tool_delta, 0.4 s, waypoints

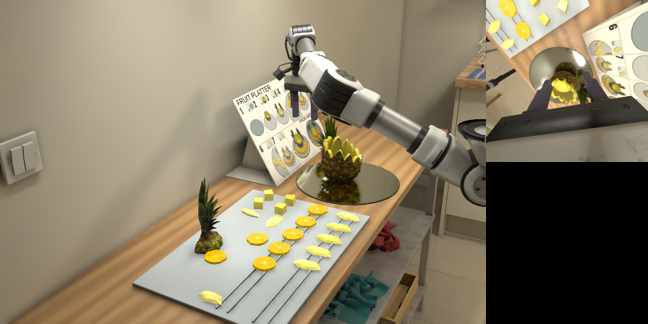R 163 483 1475, 4 100 -5, -69 7 72, 60. Base. Camera 718, -2 39 92, 100 4 0

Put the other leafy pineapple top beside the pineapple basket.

R650478498492499480500 B500500500
